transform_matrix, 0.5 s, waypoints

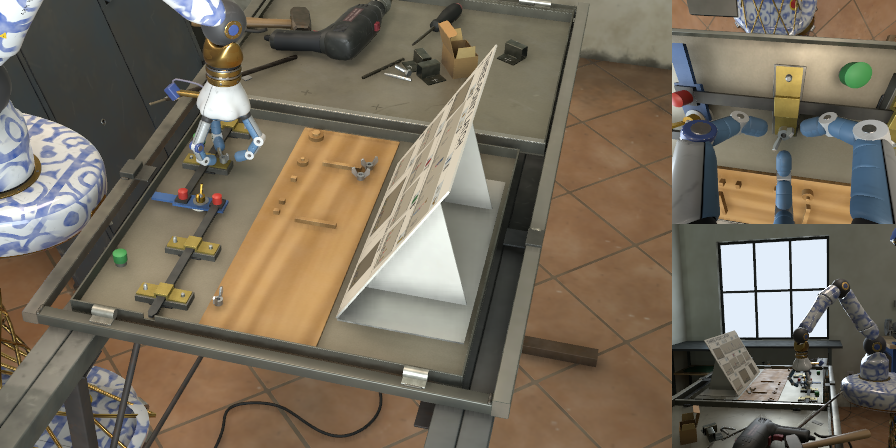R 416 160 928, -2 -10 -100, 44 89 -10, 40, tips 0 -28 133, 24 14 133, -24 14 132. Base. Camera 1015 -1362 2024, -20 77 -61, 97 26 1
matrix: -0.897 0.441 -0.017 0.416 0.440 0.892 -0.098 0.160 -0.028 -0.095 -0.995 0.928; gripper: 0.040; thumb: 0.000 -0.028 0.133; index: 0.024 0.014 0.133; middle: -0.024 0.014 0.132
base: 0.000 0.000 0.000

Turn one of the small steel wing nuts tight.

matrix: -0.914 0.406 -0.001 0.423 0.406 0.914 -0.007 0.148 -0.002 -0.007 -1.000 0.931; thumb: 0.000 -0.028 0.134; middle: -0.024 0.013 0.132
